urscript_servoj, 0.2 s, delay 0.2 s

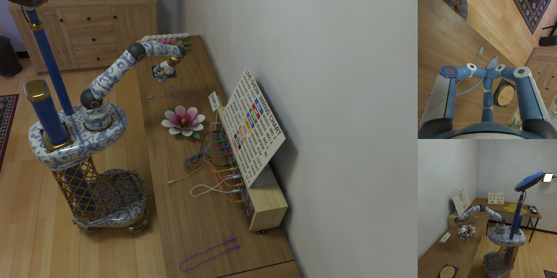R joints 0 48 16 73 14 83 -73, 512 178 192, -44 35 -82, 22 93 28, 1, tips 0 -10 133, 5 2 131, -8 6 133. Torso joints 590. Base. Camera -114 -1359 1430, 38 56 -74, 86 -52 5
servoj([0.0053, 0.8453, 0.2803, 1.2726, 0.2507, 1.4412, -1.2750])
rq_move(254)
set_thumb([0.000, -0.010, 0.133])
set_index([0.005, 0.002, 0.131])
set_middle([-0.008, 0.006, 0.133])
set_torso([0.590])
set_base([0.000, 0.000, 0.0000])

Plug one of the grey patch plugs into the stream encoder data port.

servoj([0.0349, 0.7506, 0.2621, 1.3225, 0.3820, 1.3661, -1.0627])
rq_move(255)
set_thumb([0.000, -0.002, 0.128])
set_index([-0.003, -0.002, 0.126])
set_middle([0.002, -0.001, 0.125])
